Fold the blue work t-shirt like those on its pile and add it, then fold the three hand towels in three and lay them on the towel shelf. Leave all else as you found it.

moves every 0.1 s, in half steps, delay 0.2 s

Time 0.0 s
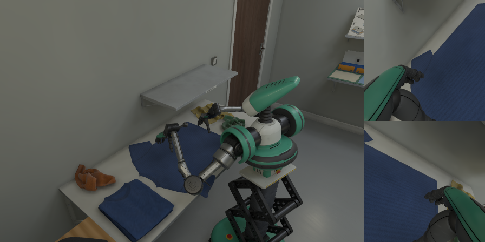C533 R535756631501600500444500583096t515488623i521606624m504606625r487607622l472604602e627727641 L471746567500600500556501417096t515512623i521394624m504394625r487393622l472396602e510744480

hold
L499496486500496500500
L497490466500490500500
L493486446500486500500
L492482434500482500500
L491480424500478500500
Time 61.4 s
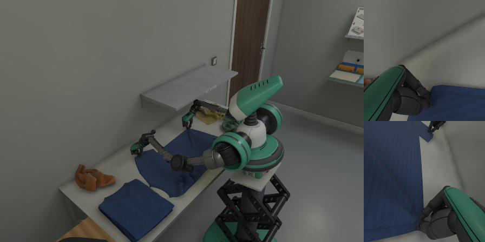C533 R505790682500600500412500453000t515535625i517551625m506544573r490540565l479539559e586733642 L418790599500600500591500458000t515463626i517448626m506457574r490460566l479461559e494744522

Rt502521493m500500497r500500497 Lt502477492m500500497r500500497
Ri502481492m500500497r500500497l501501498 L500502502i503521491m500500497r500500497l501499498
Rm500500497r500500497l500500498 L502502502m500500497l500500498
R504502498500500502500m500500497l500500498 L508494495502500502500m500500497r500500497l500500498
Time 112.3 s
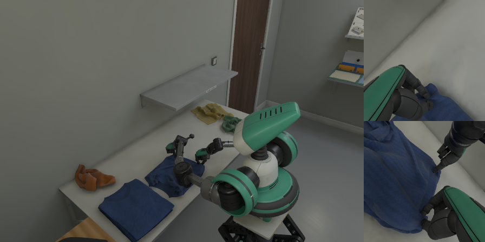C533 R524783565501600504413499550000t508543622i517555624m506545563r490543556l478542551e628751573 L481783590502600504562502421000t516467625i517450625m507455563r490457556l478459551e498727484

R479450470508500495500 L481452470508500495500
R479450468508498495500 L479450468508498495500t502472489
R479448468508498495500 L479448468506498495500e468480461
R481450470506498495500 L481450468506498495500
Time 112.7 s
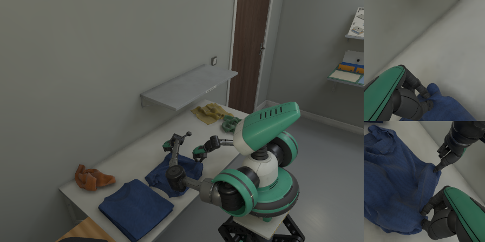C533 R520773559505599509413500550000t508543622i517555624m506545563r490543556l478542551e617751573 L478773584505599509562504422000t516467625i517450625m507455563r490457556l478459551e489726476

R481452472506498495500 L481452470506498495500
R481456472506498495500 L481456470506498495500
R482456474506498497500 L481456472506498495500
R484460477506498497500 L482462474
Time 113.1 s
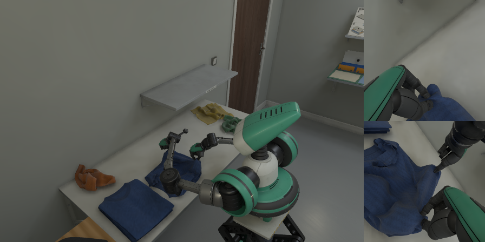C533 R516763553508599514412500548000t508543622i517555624m506545563r490543556l478542551e605749572 L474763578507599514564506423000t516466625i517450625m507455563r490457556l478459551e483722467

R488466481504498498500 L486466477504500498500
R490472483504498498500 L488472481504500498500
R493478487 L491480487504498498500
R495488492 L495488494
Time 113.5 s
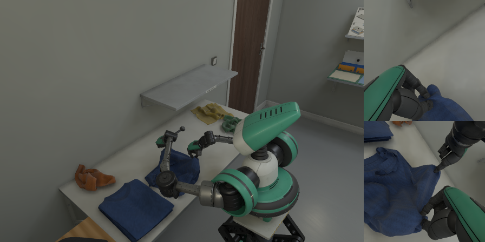C533 R513755549510598517412500547000t508543622i517555624m506545563r490543556l478542551e596746571 L470755573509598517564507424000t516466625i517450625m507455563r490457556l478459551e480720461

hold
hold
hold
hold
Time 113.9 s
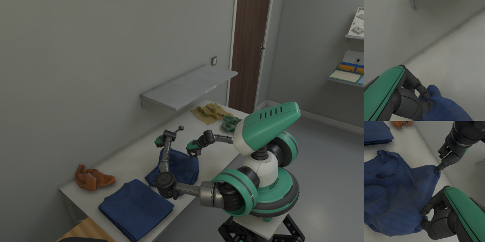C533 R513753547510598518412500547000t508543622i517555624m506545563r490543556l478542551e592744570 L469753571510598518565508424000t516466625i517450625m507455563r490457556l478459551e479720459

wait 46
R502496500 L500496498
R502488500e502492498 L502486498e504500502
R500474500e503484490 L502472500e512498503
R500460498e504472482 L502458500e520488504
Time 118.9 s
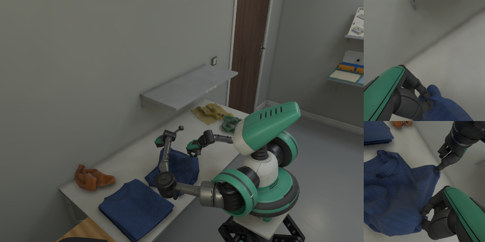C533 R513752548510598518412500547000t509543622i517555624m506545563r490543556l478542551e593744570 L469752571510598518565507424000t516466625i517450625m507455563r490457556l478459551e479720459

R502450498e506466479 L502448498e523480506
R504442498e502462480 L502440498500500502500e523474506
R502446500502500500500e502462482 L502446500e521472506
R500454500e505462486 L500454502e518470504
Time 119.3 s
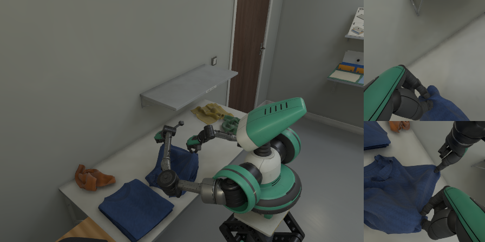C533 R513743547510598518412500547000t509543622i517555624m506545563r490543556l478542551e593739567 L469743571510598518565508424000t516466625i517450625m507455563r490457556l478459551e482718460

R500462500e507462487 L500462502e516468503
R500462500e507464487 L500464500e516468503
R500460500e507462487 L500458500e516468503
R502458498e507462487 L500458500e516468505
